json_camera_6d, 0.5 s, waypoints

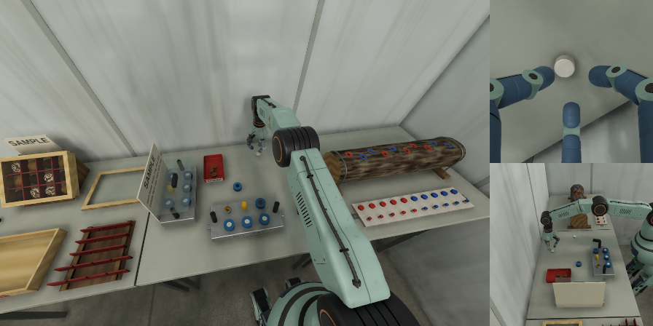R 67 -84 922, -1 66 75, -47 -66 58, 37, tips 0 -26 146, 23 13 146, -23 13 146. Base. Camera 1519, 0 -66 -75
{"arm": {"position": [0.067, -0.084, 0.922], "rotation": [-0.882, 0.349, -0.317, -0.472, -0.661, 0.584], "gripper": 0.037, "thumb": [0.000, -0.026, 0.146], "index": [0.023, 0.013, 0.146], "middle": [-0.023, 0.013, 0.146]}, "base": [0.000, 0.000, 0.000]}

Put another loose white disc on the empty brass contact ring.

{"arm": {"position": [0.071, -0.068, 0.935], "rotation": [-0.882, 0.351, -0.315, -0.472, -0.661, 0.584], "gripper": 0.032, "thumb": [0.000, -0.023, 0.145], "index": [0.019, 0.011, 0.145], "middle": [-0.018, 0.010, 0.145]}, "base": [-0.001, 0.000, 0.000]}
